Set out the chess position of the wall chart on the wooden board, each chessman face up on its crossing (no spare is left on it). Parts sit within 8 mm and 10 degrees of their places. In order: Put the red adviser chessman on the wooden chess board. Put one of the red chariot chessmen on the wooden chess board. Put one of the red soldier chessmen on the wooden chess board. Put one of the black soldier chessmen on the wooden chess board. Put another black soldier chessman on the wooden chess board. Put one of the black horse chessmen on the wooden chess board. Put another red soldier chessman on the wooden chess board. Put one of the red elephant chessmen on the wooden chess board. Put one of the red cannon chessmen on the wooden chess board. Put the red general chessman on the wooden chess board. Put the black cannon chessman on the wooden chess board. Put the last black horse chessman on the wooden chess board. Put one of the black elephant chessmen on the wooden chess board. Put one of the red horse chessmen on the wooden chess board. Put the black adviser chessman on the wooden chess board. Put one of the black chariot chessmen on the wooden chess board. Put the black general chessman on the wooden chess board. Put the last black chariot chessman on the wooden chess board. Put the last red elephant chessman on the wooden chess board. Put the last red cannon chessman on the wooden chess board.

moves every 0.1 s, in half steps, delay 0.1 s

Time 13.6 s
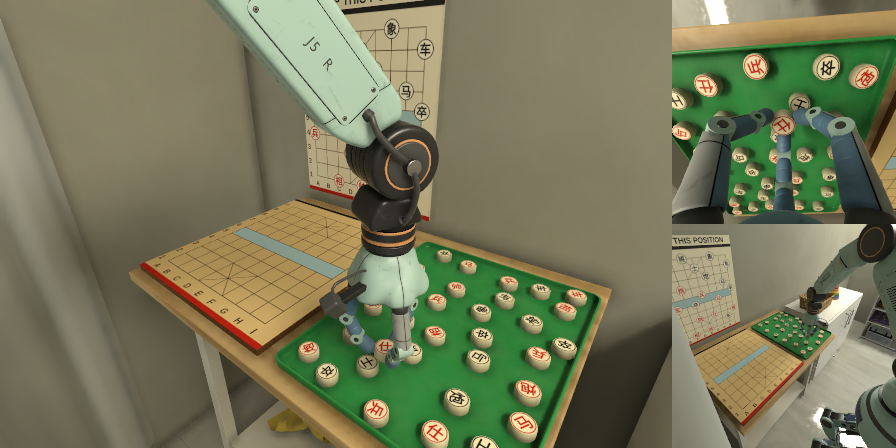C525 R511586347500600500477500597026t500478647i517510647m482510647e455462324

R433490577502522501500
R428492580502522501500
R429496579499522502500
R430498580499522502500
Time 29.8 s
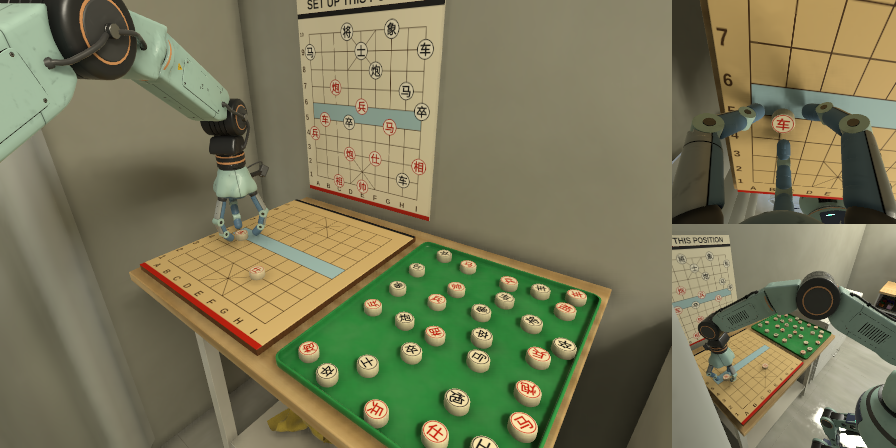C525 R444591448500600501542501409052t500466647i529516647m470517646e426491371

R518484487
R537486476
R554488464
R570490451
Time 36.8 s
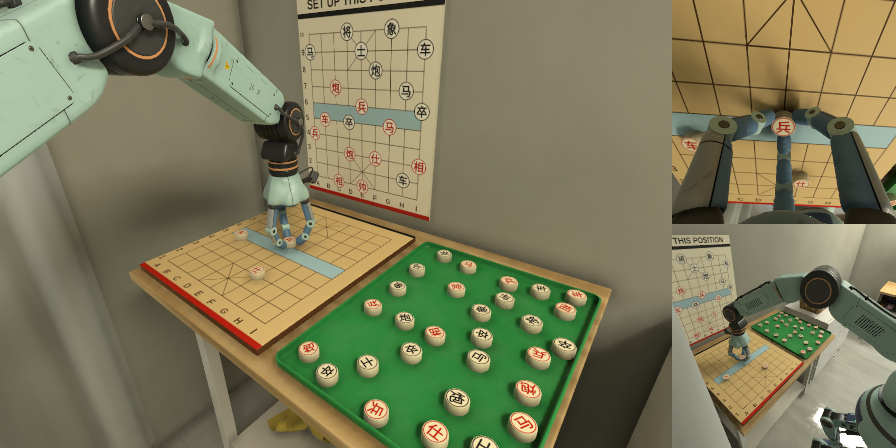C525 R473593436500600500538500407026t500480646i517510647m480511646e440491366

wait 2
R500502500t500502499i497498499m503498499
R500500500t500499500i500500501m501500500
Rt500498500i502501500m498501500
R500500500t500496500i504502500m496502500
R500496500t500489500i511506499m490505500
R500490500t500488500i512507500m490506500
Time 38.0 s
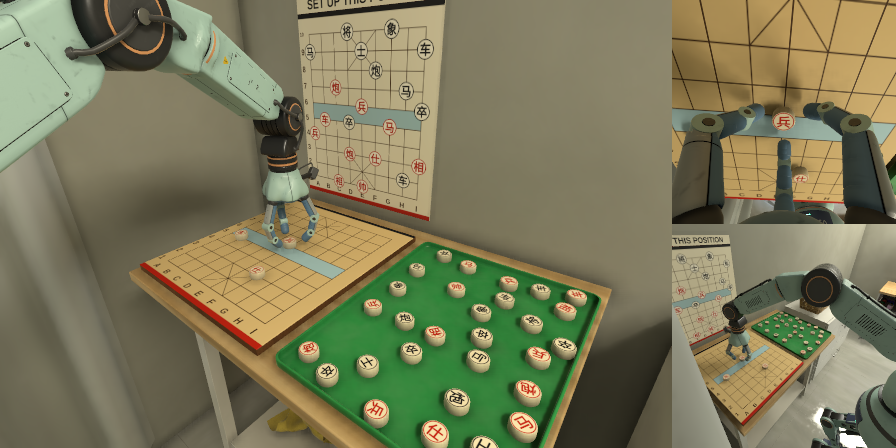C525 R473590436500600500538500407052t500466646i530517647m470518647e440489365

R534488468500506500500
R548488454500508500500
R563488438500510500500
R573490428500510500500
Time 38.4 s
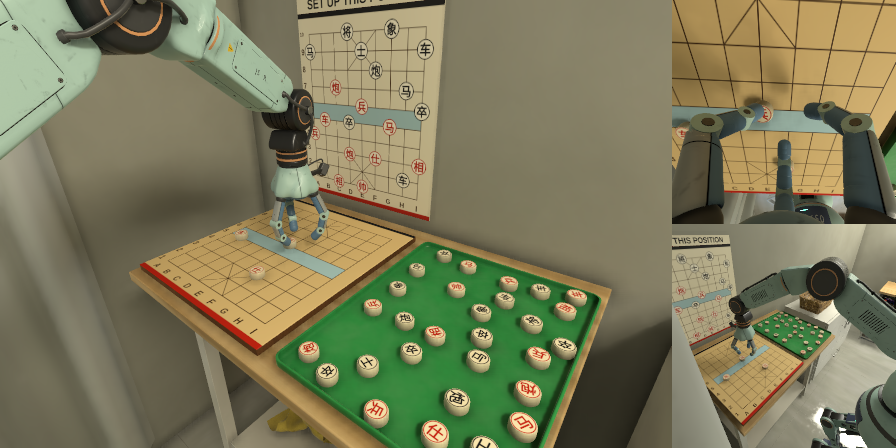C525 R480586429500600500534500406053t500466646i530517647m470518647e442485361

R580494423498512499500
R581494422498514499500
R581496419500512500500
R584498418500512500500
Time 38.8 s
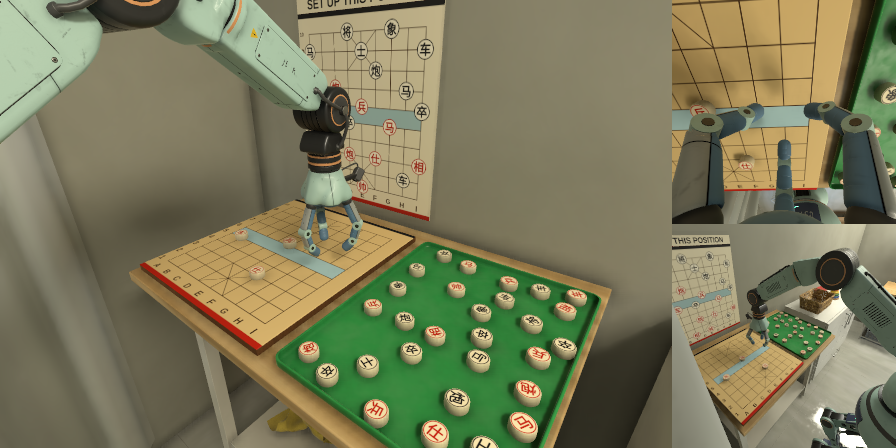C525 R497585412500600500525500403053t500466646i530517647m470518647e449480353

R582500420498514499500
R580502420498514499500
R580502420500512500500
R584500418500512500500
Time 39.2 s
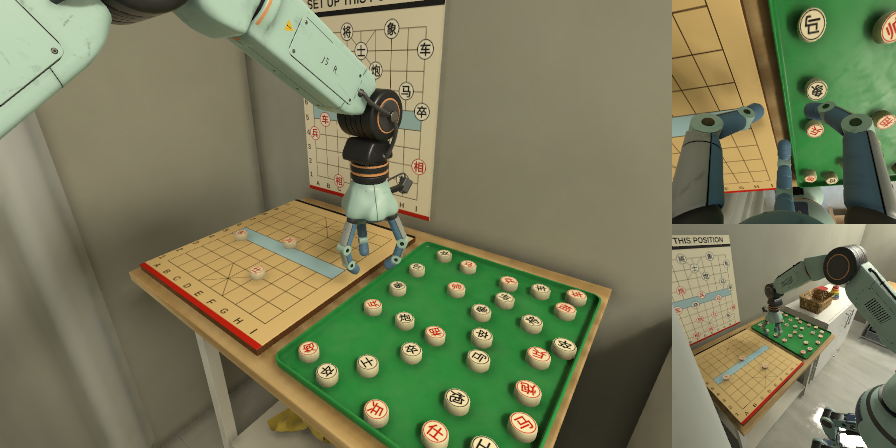C525 R514584394500600500516500401053t500466646i530517647m470518647e457479345

R582502420498514499500
R584504418498514499500
R579508425500512500500
R576508428500512500500
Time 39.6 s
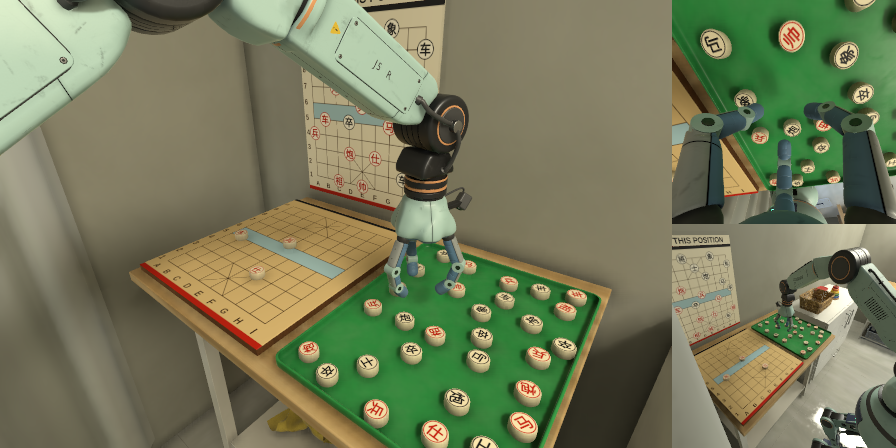C525 R533585376500600500505500400053t500466646i530517647m470518647e467482337

R565510435498510499500
R554512446498508499500
R537512463500506500500
R523512478500504500500
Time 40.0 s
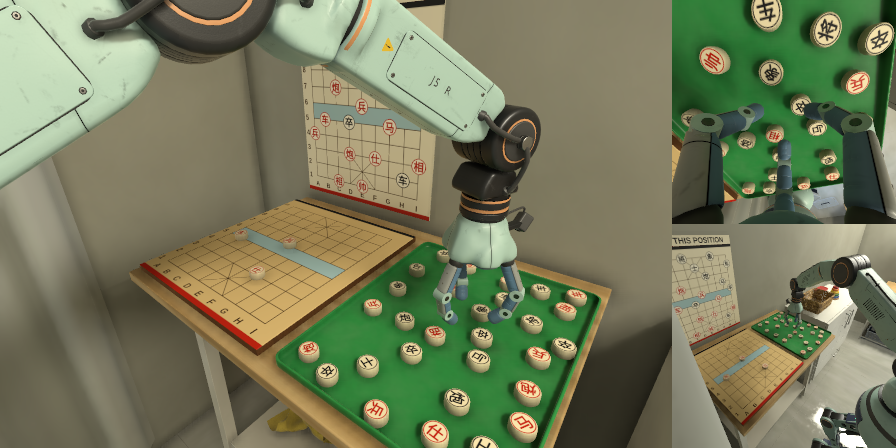C525 R547587362500600500498500400053t500466646i530517647m470518647e475488331

R512506489
hold
hold
hold
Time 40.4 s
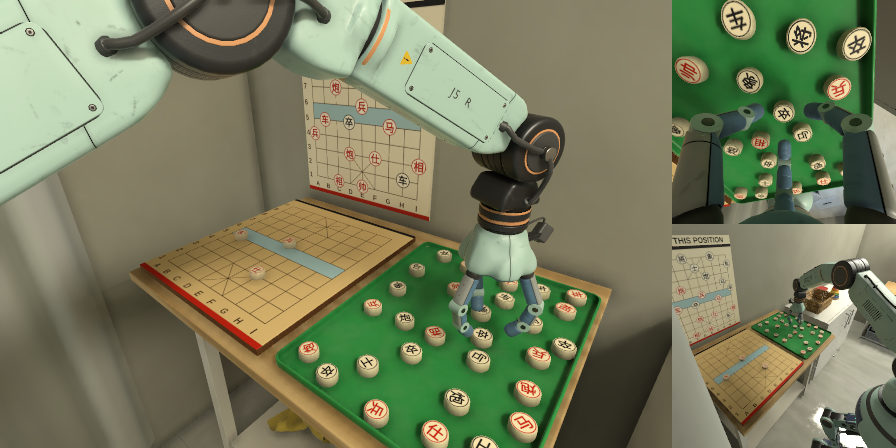C525 R550588359500600500496500400053t500466646i530517647m470518647e477490329

R499512502t500504500i495498500m504497500
R500522500
R500526500t500504500i495498500m504497500
R500524500t500504500i495497500m504497500
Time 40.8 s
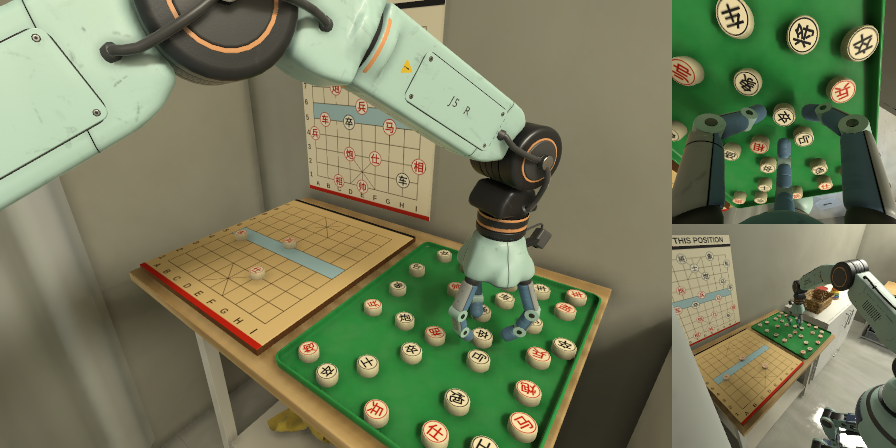C525 R550591359500600500496500400045t500469646i526515647m473515647e477491330

R500520500t500504500i495497500m504498500
R500514500t500504500i495497500m504498500
Rt500504500i495497500m504498500
Rt500504500i495497500m504498500
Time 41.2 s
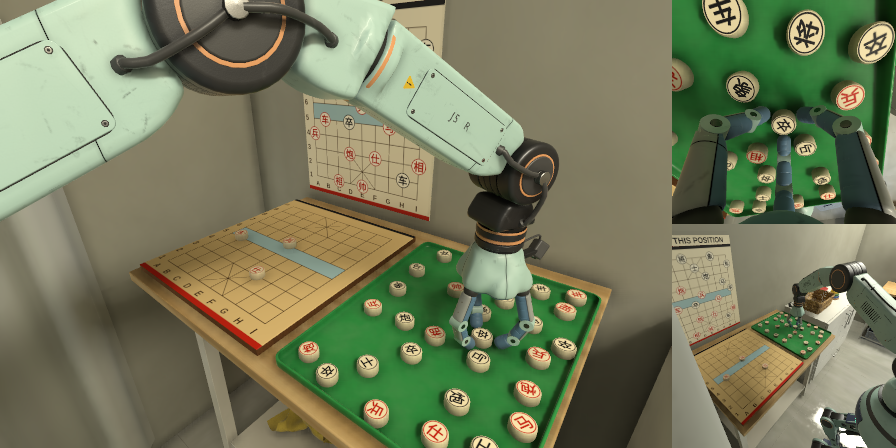C525 R550595359500600500496500400035t500474646i521512647m478513647e478493330

Rt500504500i495497500m504497500
Rt500504500i495497500m504497500
Rt500502500i498498500m504497500
Rt500502499i496497498m504498498
R500494500t500504498i494496496m506497497
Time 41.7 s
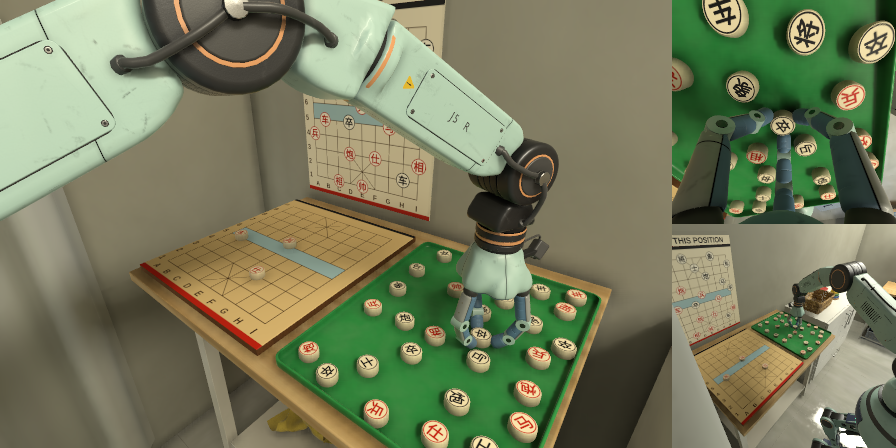C525 R550595359500600500496500400027t500477647i517510648m481511647e478493330

R500486500
R500474500i494497497
R500468500m505498498
R500478500
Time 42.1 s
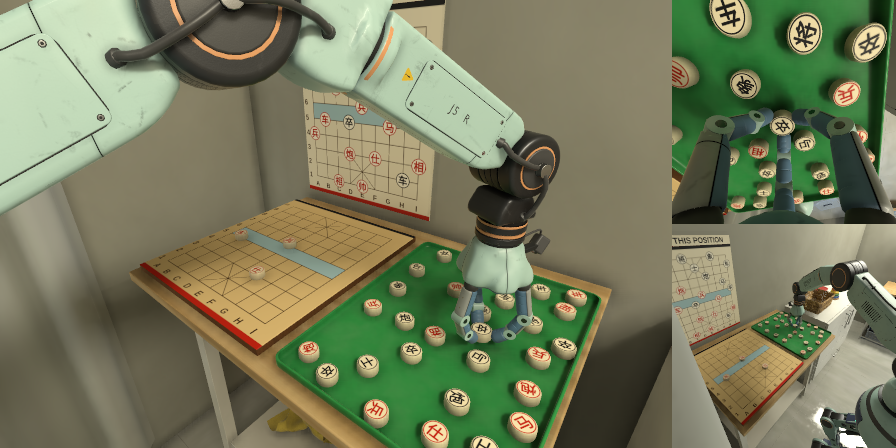C525 R550592359500600500496500400026t500477646i517509646m482510647e478492330

hold
hold
hold
R491494508500494500500
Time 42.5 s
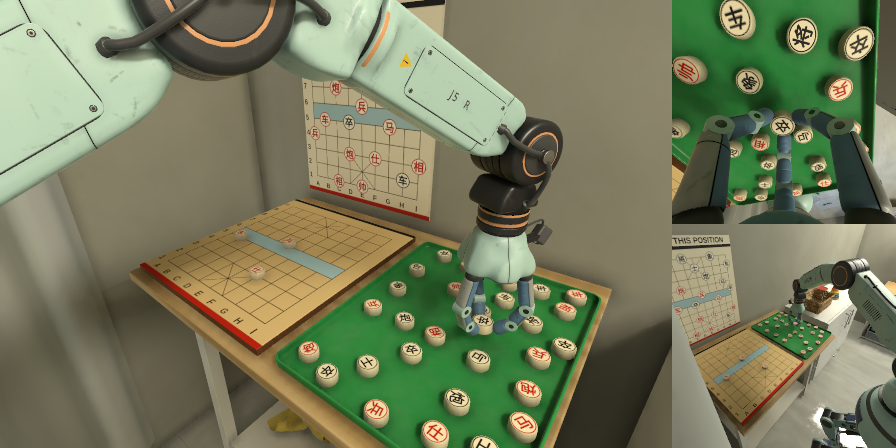C525 R550589359500600500496500400026t500477646i517509646m482511647e477490329

R482488519500486500500
R468484533501474498500
R455486546500462500500
R443486562500452500500
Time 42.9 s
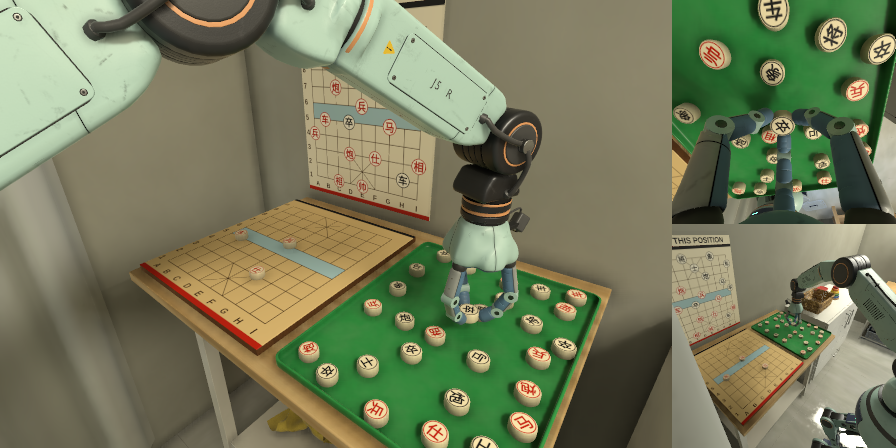C525 R545587364500600500511500401026t500477646i517509646m482511647e474487331

R432490571500446500500i495498498m504497498
R425492578500440500500
R422494581500436500500
R422500581500436500500
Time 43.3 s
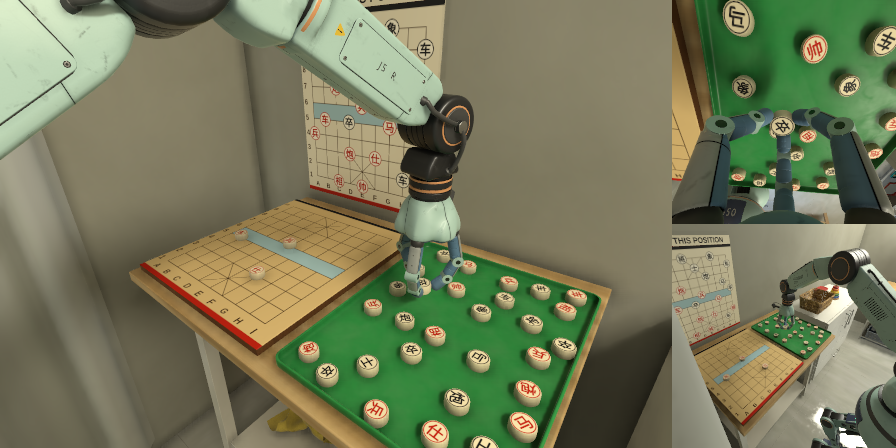C525 R530585380500600500551500414026t500477646i516510646m481510647e466482338

R423504579502438501500
R426506576502440501500
R429508576500440500500
R440510565500450500500
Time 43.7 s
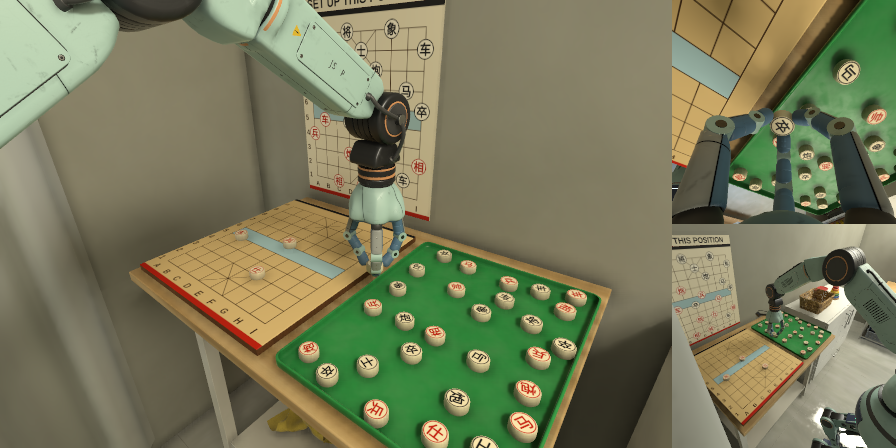C525 R513585398501600500585500447026t500477646i516510646m481510647e458480345

R449512554502458501500
R464514538502470501500
R477516522500482500500
R490520510500492500500
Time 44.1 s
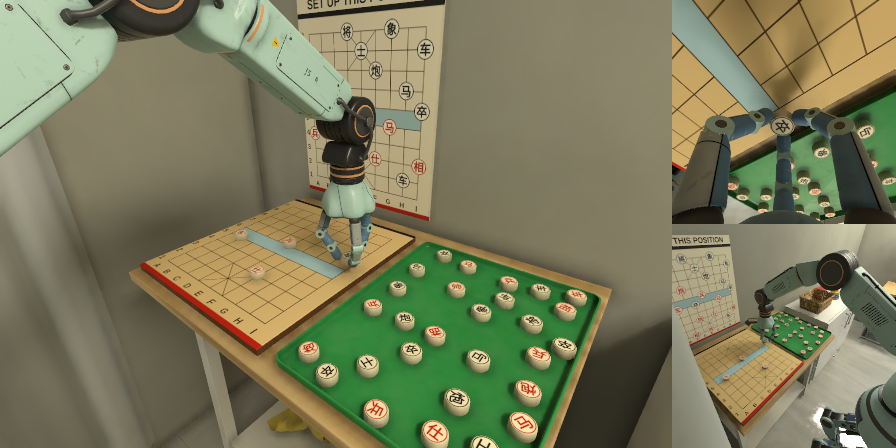C525 R504588408500600500596500473026t500477646i516510646m481510647e453482351

R497524503
R500522500502500501500
R500514500
R500506500
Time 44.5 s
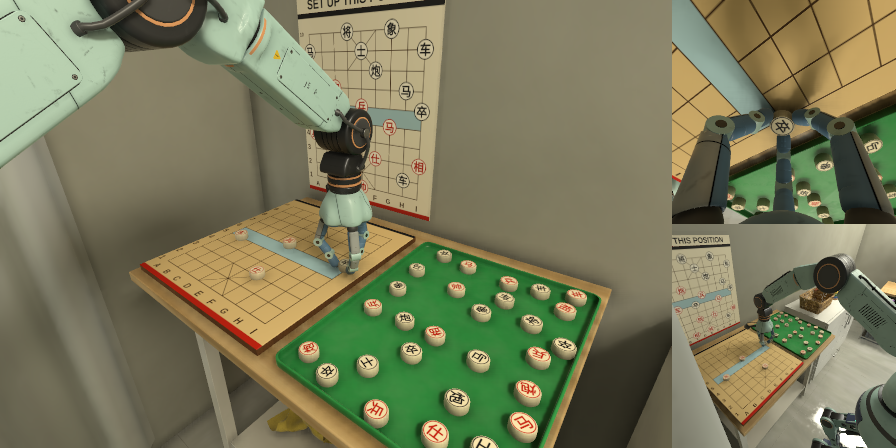C525 R503593409500600500597500475026t500477646i516510646m481510647e454485353

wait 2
Rt500502499i498498499m503499499
R500500500t500500501i499500500m500500501
Rt500498500i502501500m498501500
R500500500t500496500i504502500m496502500
R500496500t500489499i512507499m490505499
R500490500t500489500i512507500m490506500
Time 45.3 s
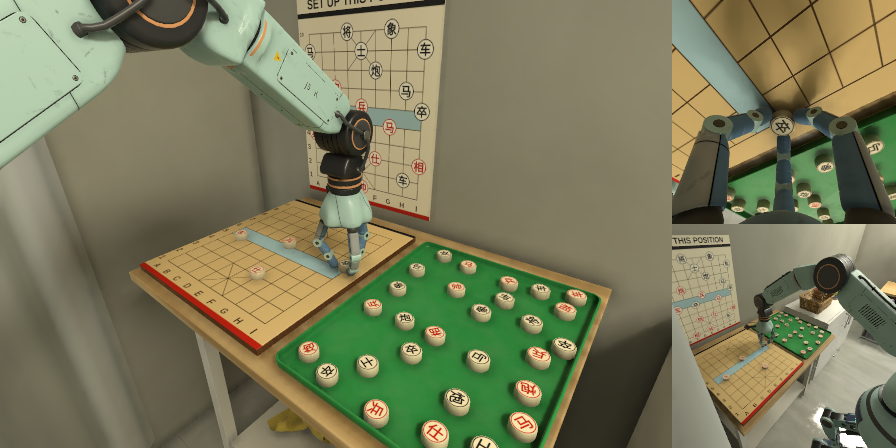C525 R503593409500600501597500475032t500474646i519511647m479512647e454485353

R500482500t500493500
R501476498
R504478488500498500500m499501500
R509482476500494500500
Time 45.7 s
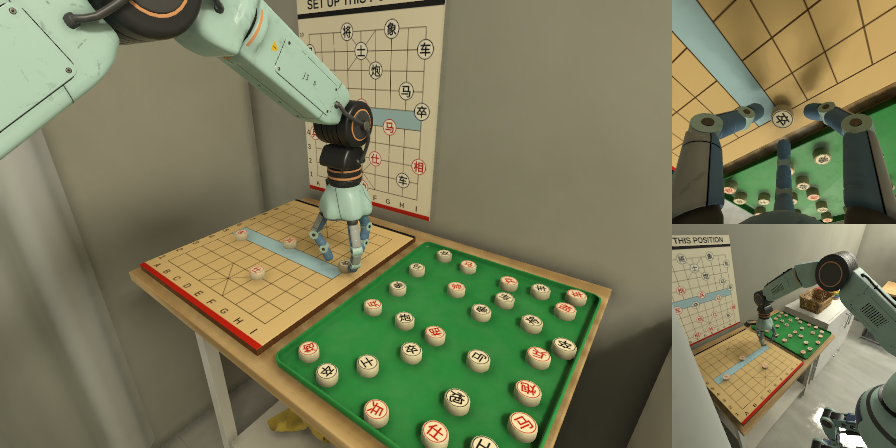C525 R503589409500600501597500475053t500466646i530517647m470517647e453483352

R518486455500488500500
R524488435500482500500
R531490417500476500500
R535490402498474499500
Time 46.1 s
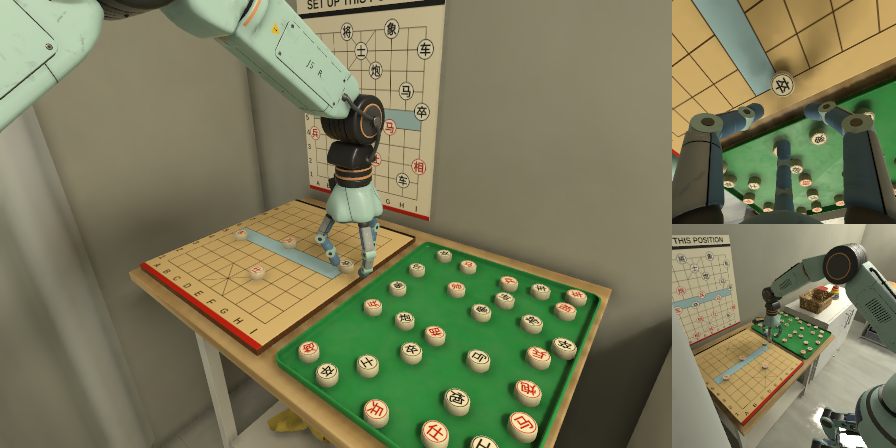C525 R507586397500600501599500486053t500466646i530517647m470517647e454478347

R540494393498472499500
R541498389500470500500
R538504392499472502500
R537508396497472500500
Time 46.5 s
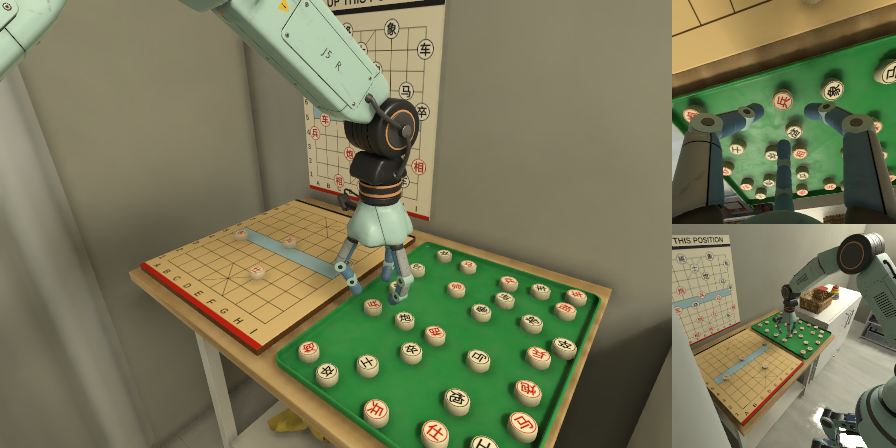C525 R515585374500600501600500507053t500466646i530518647m470517647e456471337

R533510411498474499500
R528510427500480500500
R519512448500486500500
R512512466498492499500
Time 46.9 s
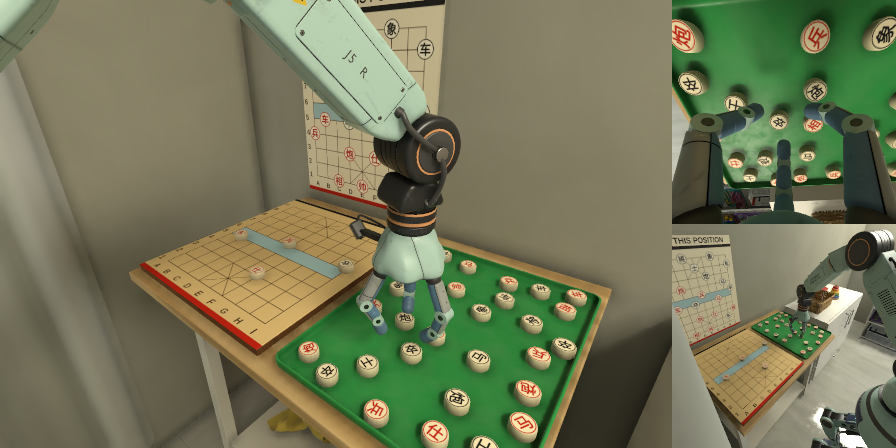C525 R522587356500600501597500524053t500466646i530518647m470517647e460469329

R507508485498496499500
hold
hold
hold
R500510500t500504500i496497500m504498500
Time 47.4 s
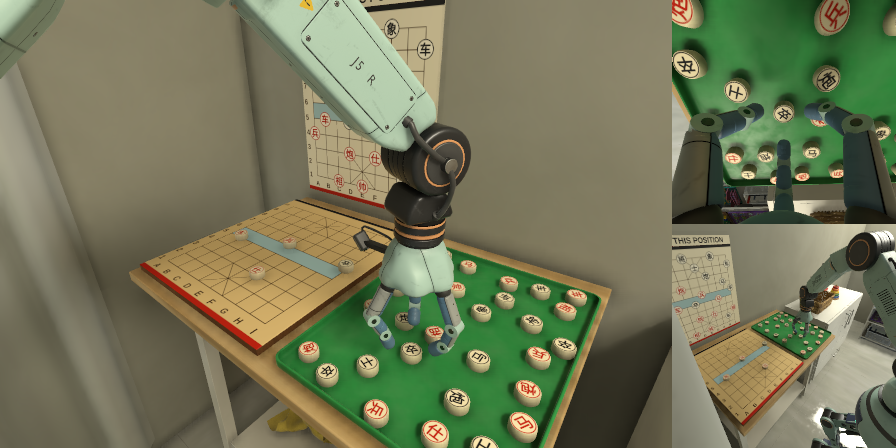C525 R523589353500600500596500527053t500466646i530518647m470517647e462469327

R500522500
R500526500t500504500i496497500m504498500
R500524500t500504500i496498500m504498500
R500518500t500504500i496498500m504498500
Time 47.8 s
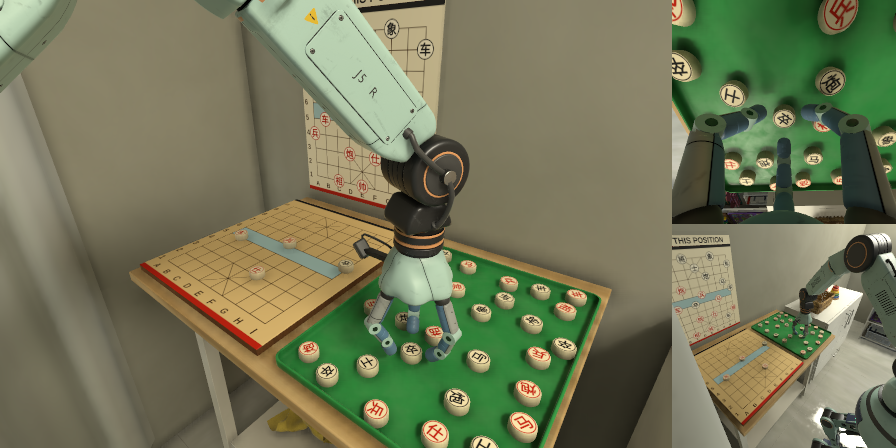C525 R523592353500600500596500527045t500469646i526515647m474515647e463471328

R500514500t500504500i496498500m504498500
Rt500504500i496498500m504497500
R500502500t500504500i496498500m504497500
Rt500504500i496498500m504497500
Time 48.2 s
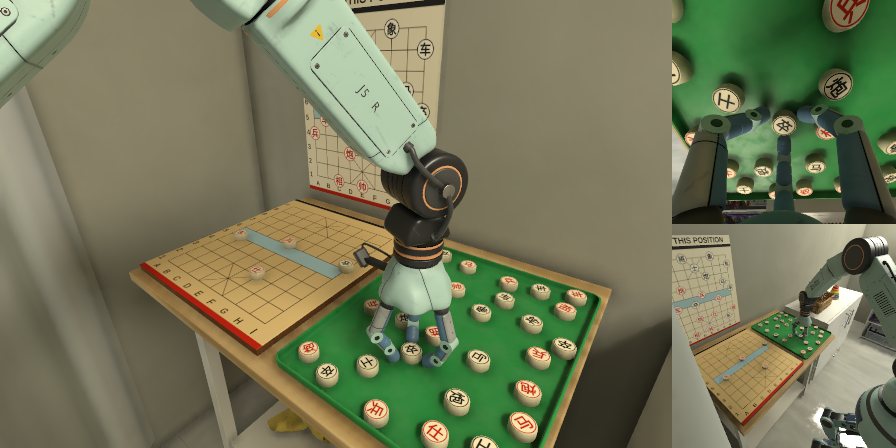C525 R523595353500600500596500527035t500474646i522513647m478513647e464473329

Rt500504500i496497500m504498500
Rt500504500i496497500m504498500
R500498500t500502501i499500500m501500500
R500494500t500502499i495498498m505498498
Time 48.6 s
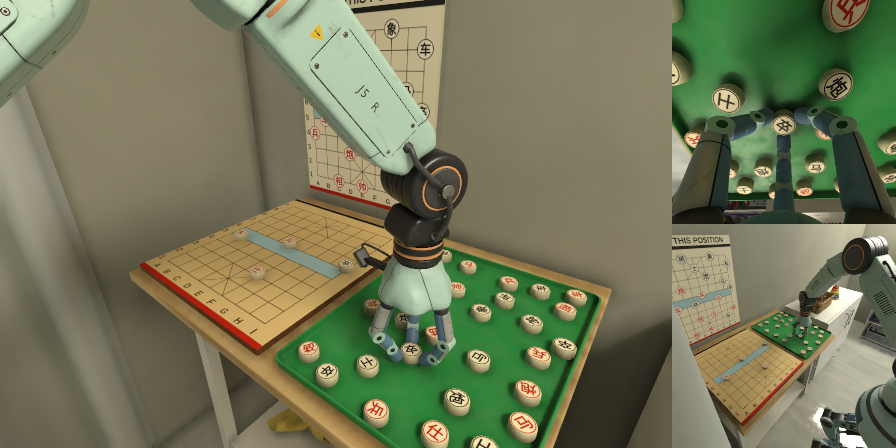C525 R523595353500600500596500527027t500478646i519511647m481510647e464473329

R500486500t500503498i494497497m506497497
R500474500
R500468500
R500478500
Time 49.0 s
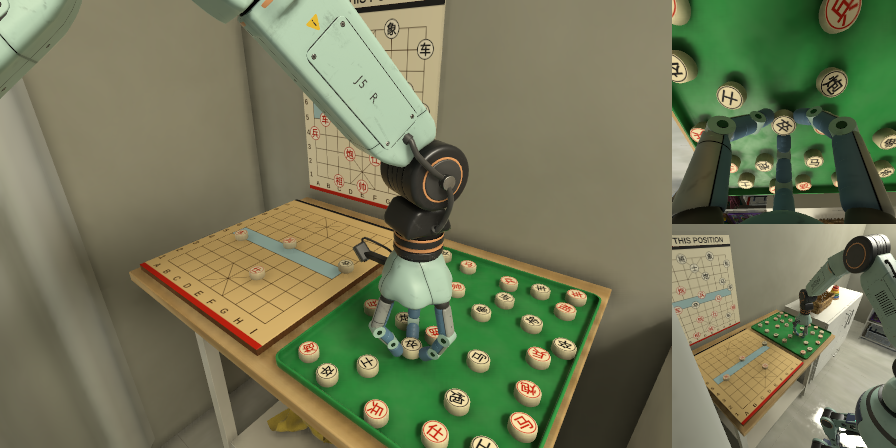C525 R523592353500600500596500527026t500479646i518510647m482510646e463471328

hold
hold
hold
R494494508499502502500
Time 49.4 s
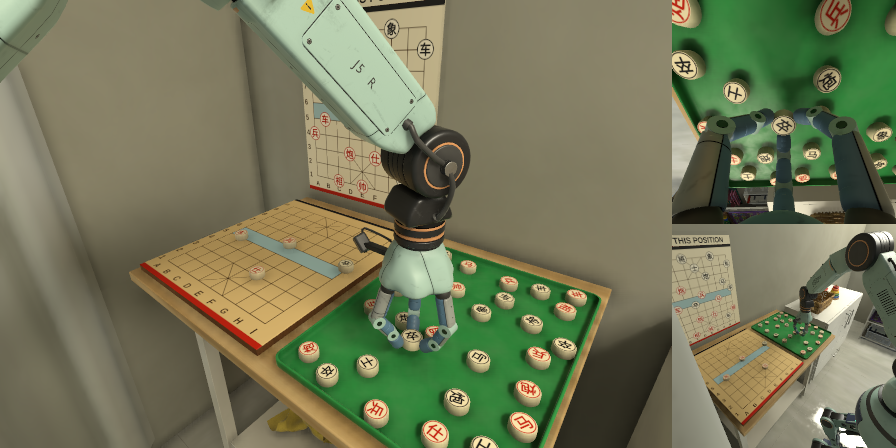C525 R523589353500600500596500527026t500479646i518510647m482510646e462470328

R485486519499506502500
R471484536500510500500
R459486551500514500500
R447488565500520500500
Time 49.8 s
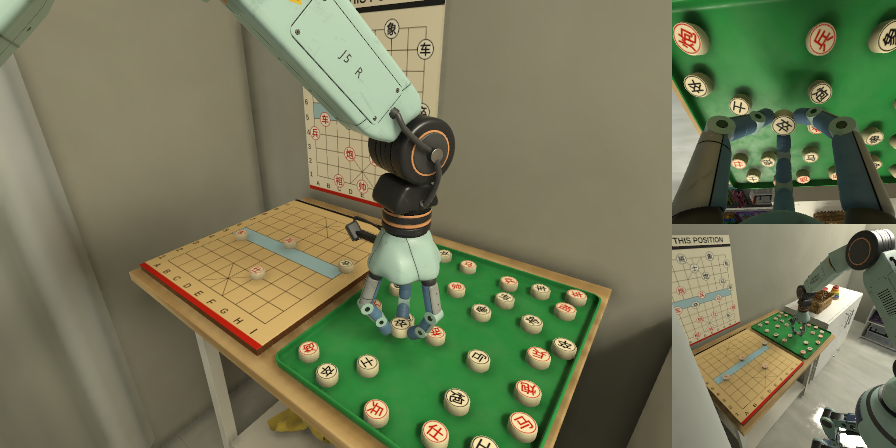C525 R519587358500600500598500522026t500479646i518510647m482510646e460468329

R439490576500524500500
R435492581500524500500
R432494584502524501500
R433496587502526501500
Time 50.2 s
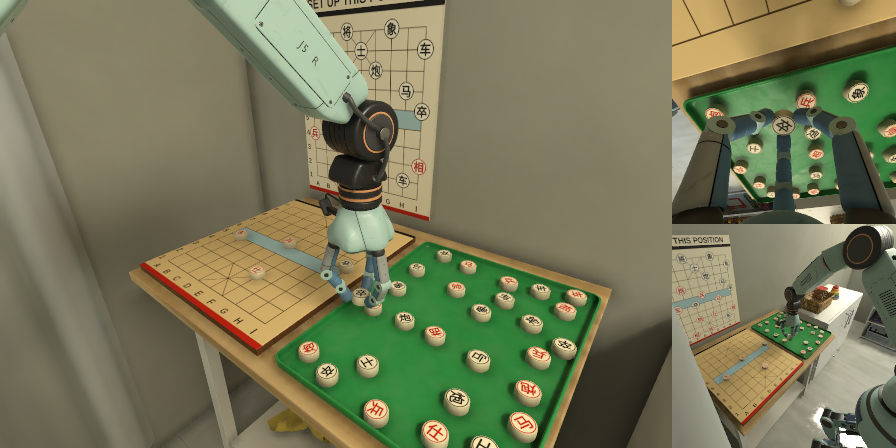C525 R505585375500600500600500504026t500479646i518510647m482510646e452466335

R434498585500526500500
R430500587500526500500
R428500586502526501500
R431500586502524501500
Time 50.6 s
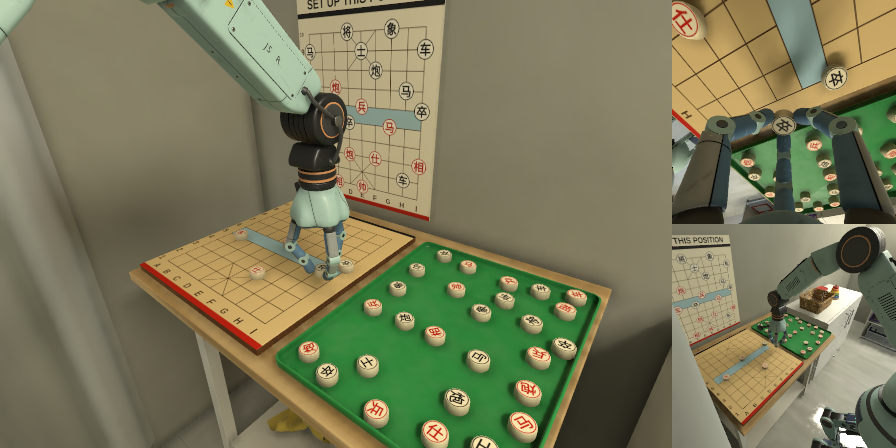C525 R490584394500600500599500485026t500479646i518510647m482510646e446467343

R433500587502524501500
R433502587502526501500
R432506584500526500500
R435508581500524500500
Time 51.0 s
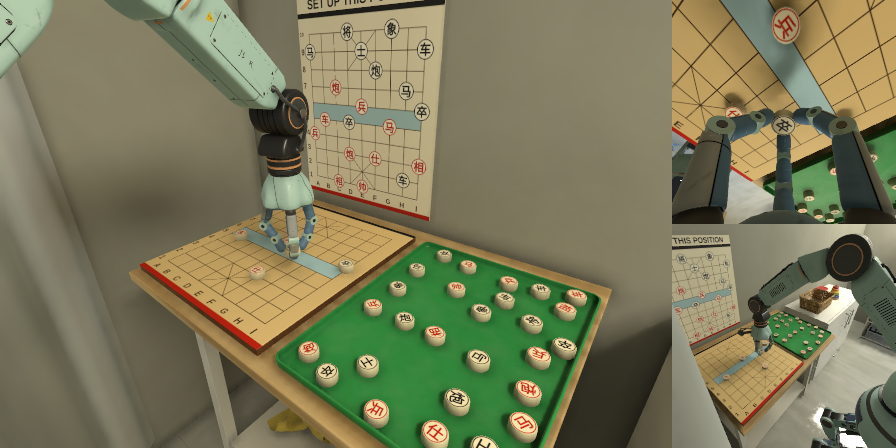C525 R475585414500600500594500466026t500479646i518510647m482510646e440471351

R436510579502524501500
R445510569502520501500
R454512558502516501500
R469512539500512500500
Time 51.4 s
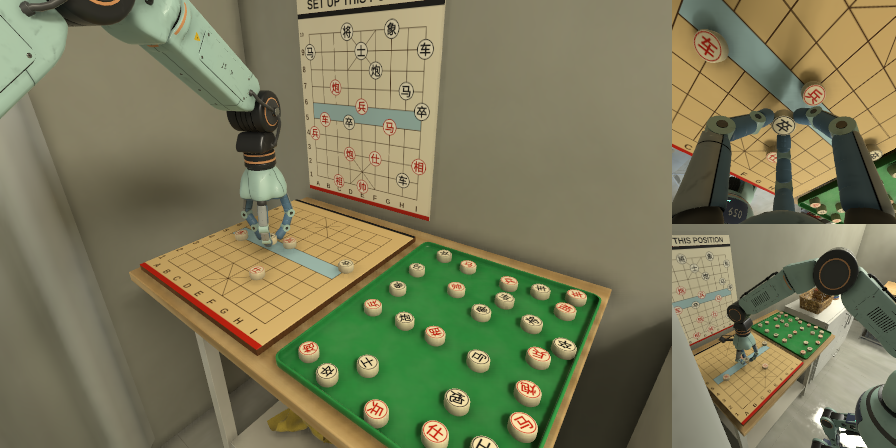C525 R462587430500600500587500451026t500478646i518510647m482510646e435479360

R480514525500508500500
R490522512
R497526503
R501522498m504497498
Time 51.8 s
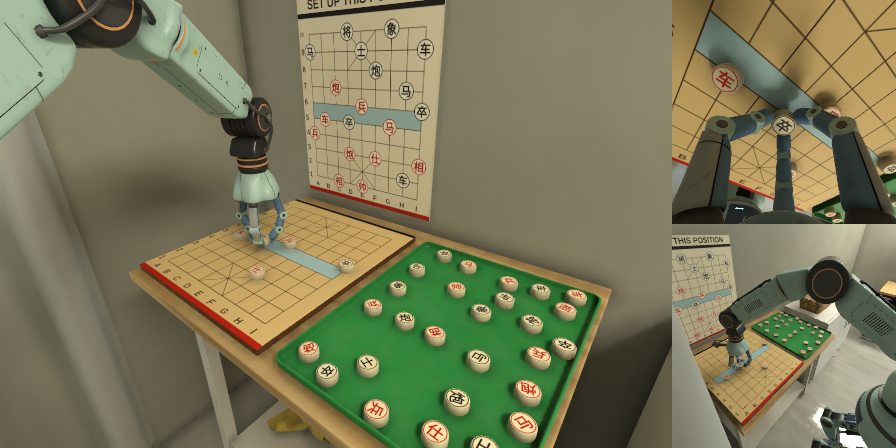C525 R458591435500600500585500447026t500478646i518510647m482510646e433484364

R501512498
R500506500
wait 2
Rt500502499i498499499m503499499
R500500500t500499500i500499500m501500500
Rt500498500i502501500m498501500
R500498500t500496500i504502500m496502500
R500496500t500489500i510506500m490506500
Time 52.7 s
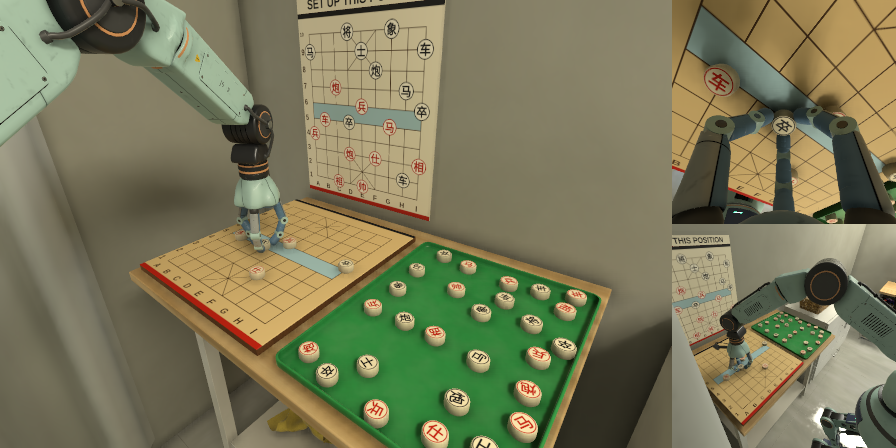C525 R459593435500600500585500447028t500477646i519511647m481510647e433485365

R500490500i510506500m489507500
R500482500m492505500
R503476500t500497500
R509478492m499501500
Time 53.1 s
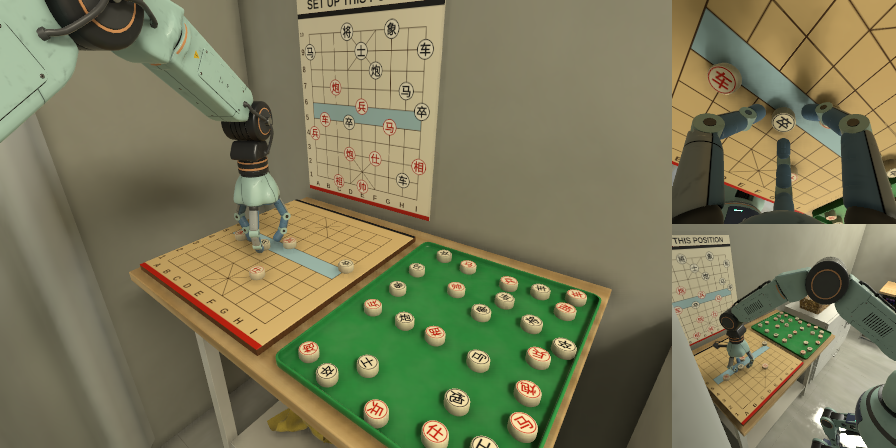C525 R459591435500600500585500447050t500467646i528516647m471516647e433484364

R518484481500498500500
R534486468500494500500
R549486452500492500500
R563490438500490500500
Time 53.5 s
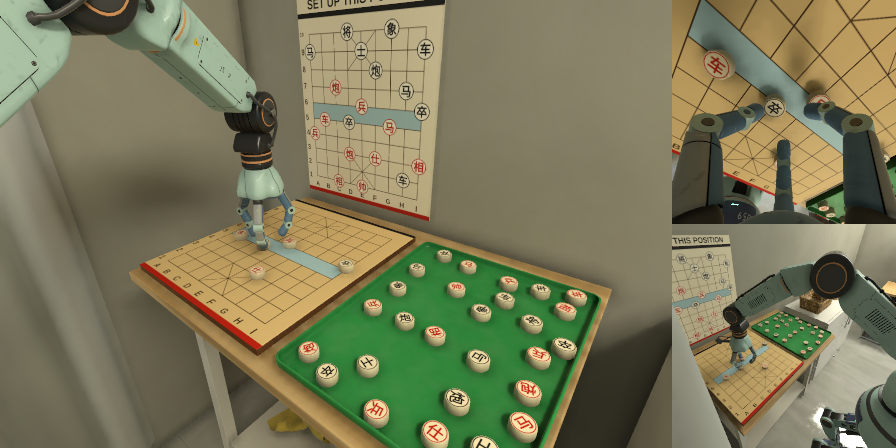C525 R463587431500600500586500449053t500466646i530517646m470517647e434480361

R572492430500488500500
R579492425500488500500
R582494420500488500500
R583496416500486500500
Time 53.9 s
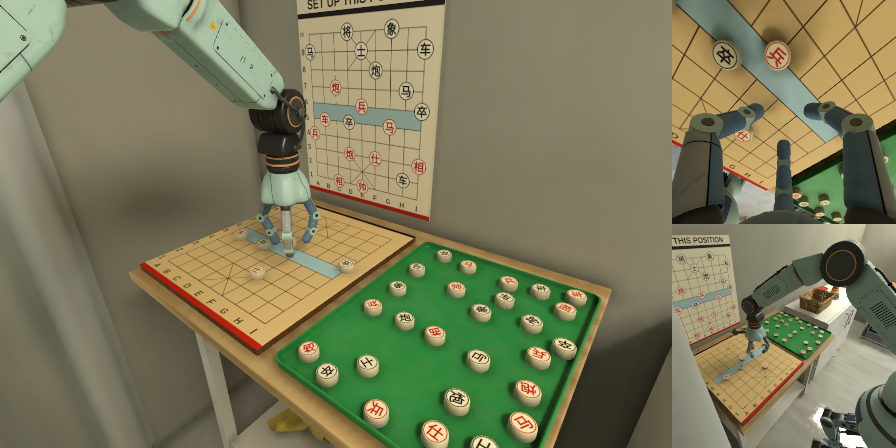C525 R478585416500600501590501456053t500466646i530517646m470517647e441474353

R581500419498486499500
R582500420498488499500
R584500418498488499500
R584500418500486500500
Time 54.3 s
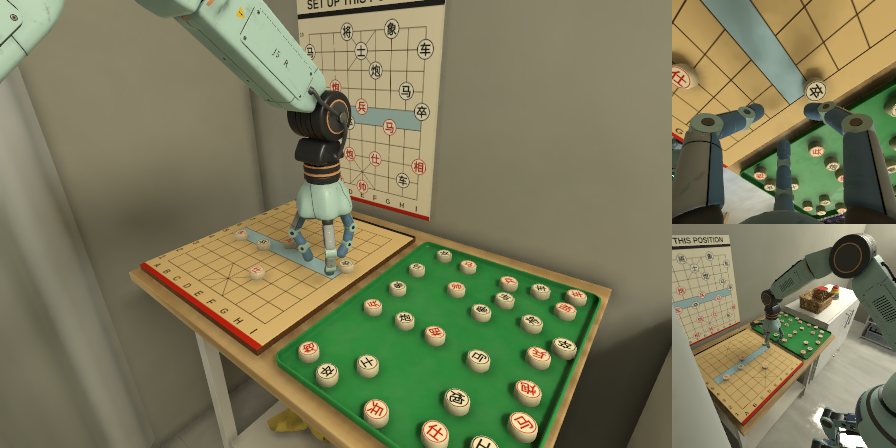C525 R496584397500600501594500466053t500466646i530517646m470517647e448471345

R584500418500486500500
R581500419498488499500
R581502419498488499500
R582504420498486499500
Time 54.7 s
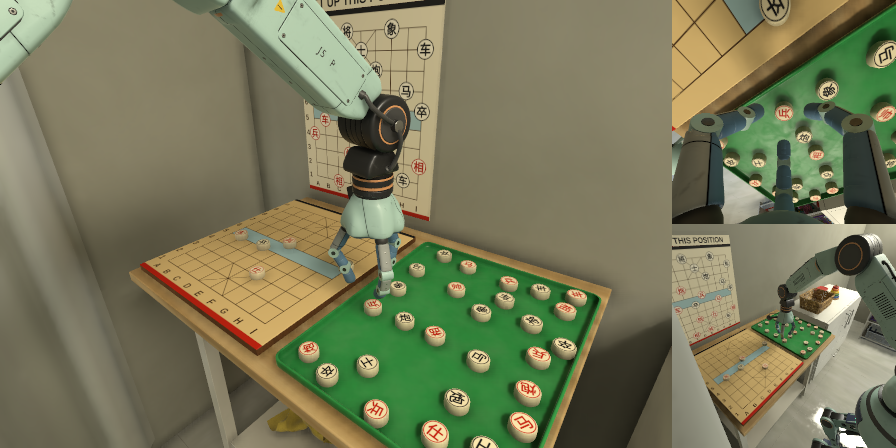C525 R514584379499600500597501475053t500466646i530517646m470517647e456472338

R582504420498486499500
R581506422500488500500
R575508426501488498500
R565510435500490497500
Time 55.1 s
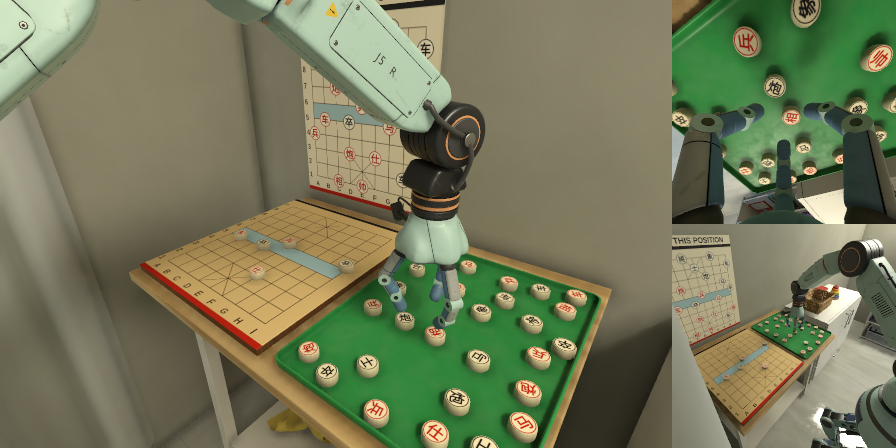C525 R532585361499600500599501485053t500466646i530517646m470517647e466476330

R555512444498490499500
R537512463
R523512478500496500500
R512508489
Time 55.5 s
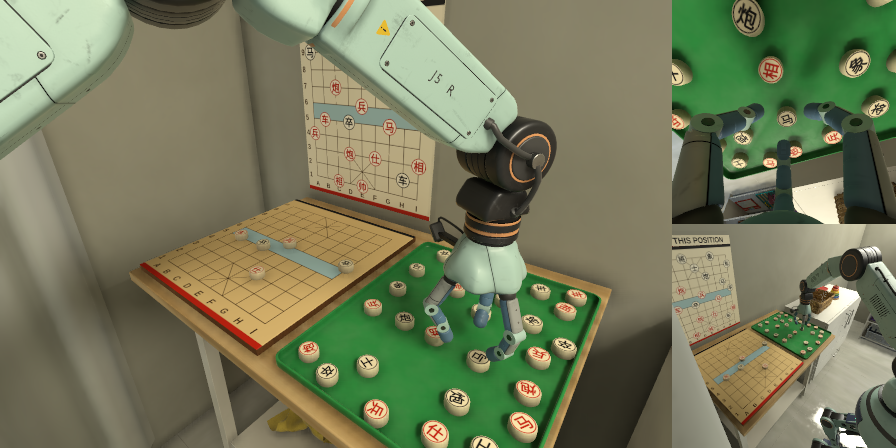C525 R544588349499600500600501492053t500466646i530517646m470517647e473481325

hold
hold
hold
hold
